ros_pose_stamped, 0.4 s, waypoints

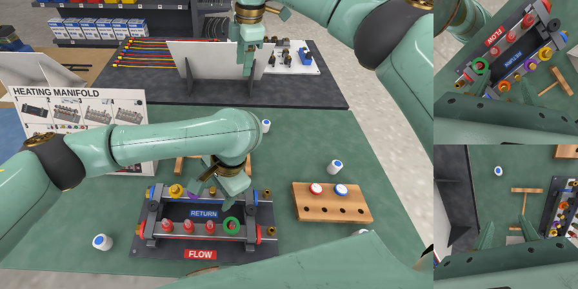R 601 -211 320, 1 -1 -100, -100 2 -1, 53. L 296 -64 177, -6 15 -99, 93 36 0, 63. Base. Camera 106 -17 630, 59 -14 -79, -23 -97 0
right_pose: {position: {x: 0.6011, y: -0.2114, z: 0.3197}, orientation: {x: -0.702, y: 0.712, z: -0.006, w: 0.002}}
right_gripper: {position: 0.0528}
left_pose: {position: {x: 0.2960, y: -0.0636, z: 0.1774}, orientation: {x: -0.564, y: -0.821, z: -0.047, w: 0.069}}
left_gripper: {position: 0.0633}
base: {forward: 0.0000, left: 0.0000, turn_left: 0.000}

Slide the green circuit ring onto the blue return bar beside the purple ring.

right_pose: {position: {x: 0.6009, y: -0.2116, z: 0.3199}, orientation: {x: -0.702, y: 0.712, z: -0.006, w: 0.002}}
left_pose: {position: {x: 0.2654, y: -0.0723, z: 0.1768}, orientation: {x: -0.725, y: -0.687, z: -0.032, w: 0.032}}
base: {forward: 0.0000, left: -0.0002, turn_left: 0.001}
